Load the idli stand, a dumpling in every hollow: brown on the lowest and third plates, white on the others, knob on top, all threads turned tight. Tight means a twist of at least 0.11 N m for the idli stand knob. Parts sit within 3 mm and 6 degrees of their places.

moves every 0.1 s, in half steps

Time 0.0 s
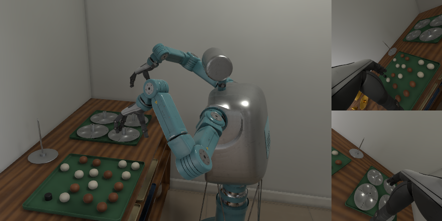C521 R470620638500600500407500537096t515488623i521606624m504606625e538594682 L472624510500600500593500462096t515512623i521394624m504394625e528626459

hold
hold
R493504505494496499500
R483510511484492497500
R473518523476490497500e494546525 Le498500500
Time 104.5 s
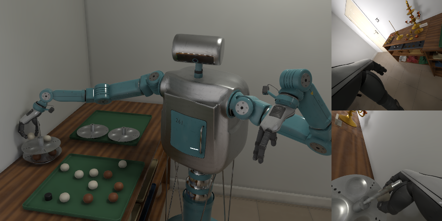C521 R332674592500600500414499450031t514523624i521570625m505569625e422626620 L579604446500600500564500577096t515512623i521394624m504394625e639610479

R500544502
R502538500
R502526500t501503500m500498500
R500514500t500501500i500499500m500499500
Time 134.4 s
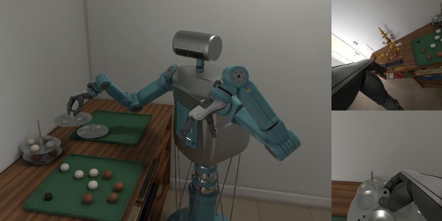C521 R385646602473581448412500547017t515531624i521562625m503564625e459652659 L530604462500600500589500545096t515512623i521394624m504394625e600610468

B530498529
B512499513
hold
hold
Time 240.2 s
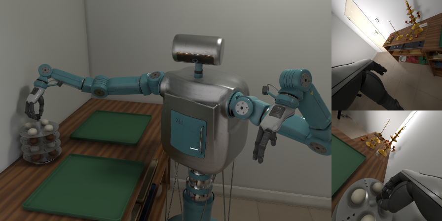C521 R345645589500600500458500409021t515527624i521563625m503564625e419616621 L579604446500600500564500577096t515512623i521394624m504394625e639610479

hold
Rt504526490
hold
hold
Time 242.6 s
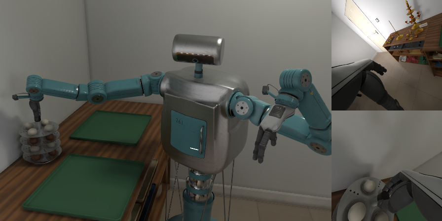C521 R344647590500600500462500593022t515526624i521564625m504564625e420613593 L579604446500600500564500577096t515512623i521394624m504394625e639610479

R499504496500480500500t501498500m500501500
R501504496500454500500t501498500i500501500m500501500
R500502498500426500500t501497500i500501500m500501500e503566591
R500500498500404500500t500495500i500505500m500505500
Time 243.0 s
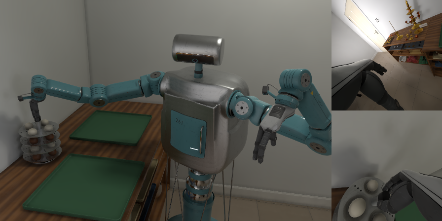C521 R344647589500600500445500584027t516524624i521566626m504566626e420623604 L579604446500600500564500577096t515512623i521394624m504394625e639610479

R502500498500394500500t499498500i500505500m500506500
R502500500498390498500
R502498500498390498500t500501500m500502500
R502496500498390500500t500501500
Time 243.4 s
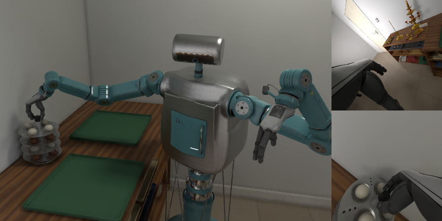C521 R345647589501600500401501512035t515522624i521571626m504572626e423628624 L579604446500600500564500577096t515512623i521394624m504394625e639610479

R502498500498392502500m500499500
R500498502498392502500
R500500502498394500500
R498498502498396500500
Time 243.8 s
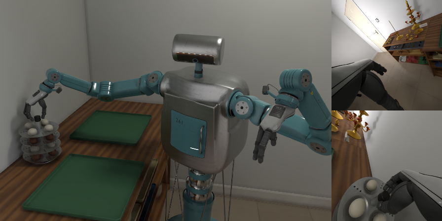C521 R345647589500600500421500439034t515522624i521571626m504571626e424625631 L579604446500600500564500577096t515512623i521394624m504394625e639610479

R500500502500408500500
R500500500500424502500t500501500i500499500m500499500
R502500500500450502500t500505500i500494500m500494500
R502500500500478500500
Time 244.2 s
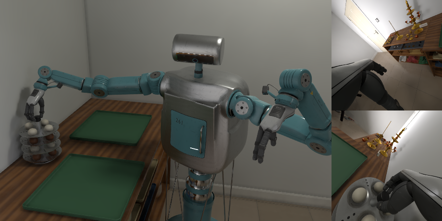C521 R345647589500600499464499407031t515523625i521570626m504570626e419614620 L579604446500600500564500577096t515512623i521394624m504394625e639610479

R500502502502510500500t500501500i500494500m500494500
R498500500502540500500t500499500i500494500m500494500
R498500500502570500500i500499500m500494500
R498500500500590500500m500497500
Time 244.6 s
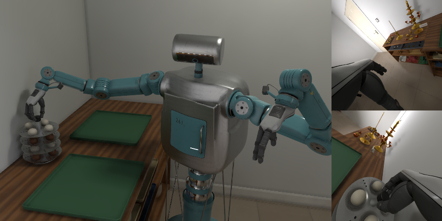C521 R345647589500600501442500419026t515523625i521564626m504563626e421621626 L579604446500600500564500577096t515512623i521394624m504394625e639610479

R500502500500602500500t500508499i500496499m501499499
R500502500498606500500t501512498i500492498m501497498
R498500500500608500500t501515496i500489497m501495497
R498502500500610500500m500493497
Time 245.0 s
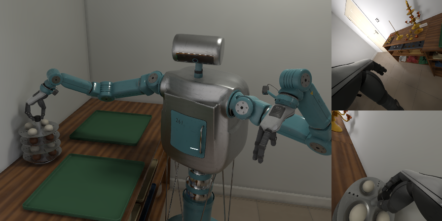C521 R345647589501600500402501479023t515526624i522563626m504564626e424626631 L579604446500600500564500577096t515512623i521394624m504394625e639610479

R498500502500612500500t502512497
R500500502500610500500i499491497
R500500500502610500500
R500500500502610498500
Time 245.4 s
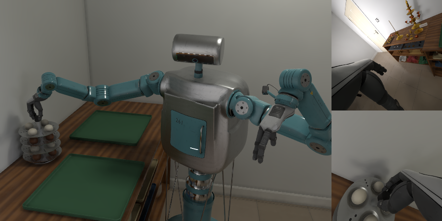C521 R344647589500600499416500555022t515526624i522562625m504563625e421626615 L579604446500600500564500577096t515512623i521394624m504394625e639610479

R500500500502600498500
R500500498502582500500
R502498498502558500500t501507499i499496499m500497499
Rt500501500i500499500m500499500
